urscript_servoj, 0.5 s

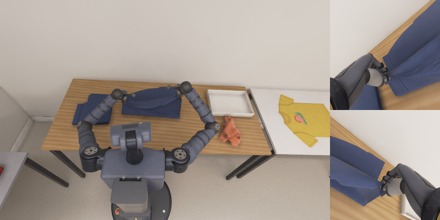R joints 77 47 -46 103 60 -99 40, 578 -258 222, 0 0 -100, 100 0 0, 0, tips 17 40 124, 21 54 125, 5 50 125, -12 47 121, -28 49 110. L joints 61 29 -45 102 37 -98 46, 602 145 108, 0 0 -100, -100 0 0, 1, tips 16 -35 125, 22 -52 126, 3 -51 125, -13 -47 122, -27 -49 109. Torso joints 577. Base. Camera -252 -88 1152, 60 -6 -80, -1 -100 7
servoj([1.3388, 0.8258, -0.7944, 1.7995, 1.0416, -1.7333, 0.7018]) # right
rq_move(255) # right
set_thumb([0.017, 0.040, 0.124]) # right
set_index([0.021, 0.054, 0.125]) # right
set_middle([0.005, 0.050, 0.125]) # right
set_ring([-0.012, 0.047, 0.121]) # right
set_little([-0.028, 0.049, 0.110]) # right
servoj([1.0608, 0.5080, -0.7865, 1.7857, 0.6508, -1.7122, 0.7971]) # left
rq_move(252) # left
set_thumb([0.016, -0.035, 0.125]) # left
set_index([0.022, -0.052, 0.126]) # left
set_middle([0.003, -0.051, 0.125]) # left
set_ring([-0.013, -0.047, 0.122]) # left
set_little([-0.027, -0.049, 0.109]) # left
set_torso([0.577])
set_base([0.000, 0.000, 0.0000])

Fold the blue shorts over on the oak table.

servoj([1.3402, 0.8308, -0.7903, 1.8120, 1.0459, -1.7392, 0.7078]) # right
set_thumb([0.020, 0.076, 0.104]) # right
set_index([0.019, 0.034, 0.116]) # right
set_middle([0.005, 0.039, 0.119]) # right
set_ring([-0.012, 0.047, 0.122]) # right
set_little([-0.027, 0.049, 0.109]) # right
servoj([1.0615, 0.5106, -0.7841, 1.7974, 0.6519, -1.7193, 0.8012]) # left
rq_move(255) # left
set_thumb([0.020, -0.077, 0.103]) # left
set_index([0.018, -0.027, 0.114]) # left
set_middle([0.005, -0.040, 0.120]) # left
set_ring([-0.012, -0.046, 0.122]) # left
set_little([-0.028, -0.050, 0.109]) # left
set_base([0.073, 0.000, 0.0000])
